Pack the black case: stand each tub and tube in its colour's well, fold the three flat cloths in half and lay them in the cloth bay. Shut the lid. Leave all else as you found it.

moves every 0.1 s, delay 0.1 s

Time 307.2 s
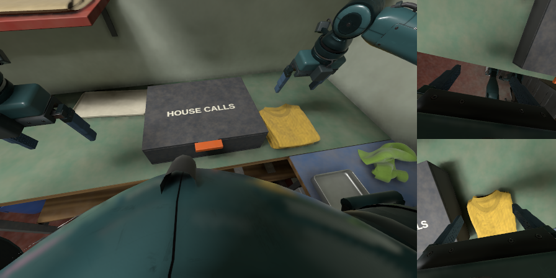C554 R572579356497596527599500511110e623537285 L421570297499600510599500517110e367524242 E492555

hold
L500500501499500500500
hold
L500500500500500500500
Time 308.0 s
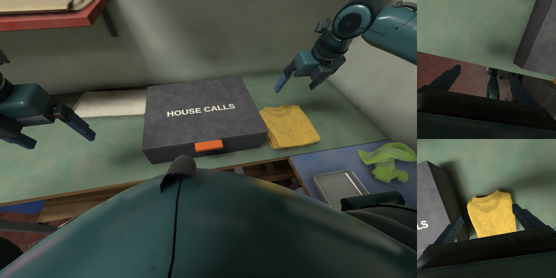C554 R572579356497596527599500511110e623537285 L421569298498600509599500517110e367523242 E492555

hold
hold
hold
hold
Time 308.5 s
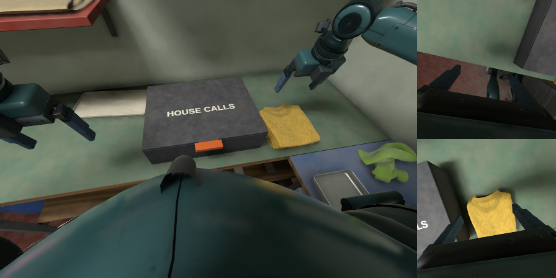C554 R572579356497596527599500511110e623537285 L421569298498600509599500517110e367523242 E492555

done
